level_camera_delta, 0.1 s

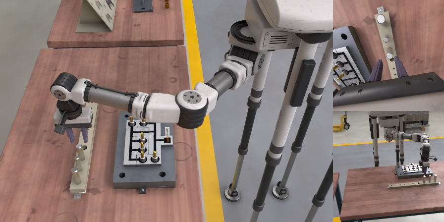R -294 923 821, 1 100 1, -100 1 -3, 33. Base. Camera 1895, -1 70 72, 100 1 0

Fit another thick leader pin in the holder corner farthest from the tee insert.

R495507496499500501500
